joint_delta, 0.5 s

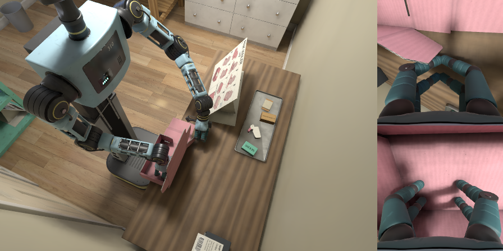R joints -4 -2 -13 92 -3 -89 -79, 371 -149 17, 0 0 -100, -3 100 0, 55, tips 18 -36 131, 19 36 131, -19 36 131, -19 -36 131. L joints 32 27 -63 73 60 -49 -54, 478 73 28, 17 -43 -89, -2 90 -44, 0, tips 19 7 127, 19 -3 125, -19 -6 126, -19 5 126. Torso joints 858. Base. Camera 609 -398 1113, -19 43 -89, 91 41 0

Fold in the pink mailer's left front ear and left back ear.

R502501500476501525499507t499499501i500507501m500503501r500500499 L429534463660428448628501t500505502i500494502m500495501r500504501 T499 B500500500
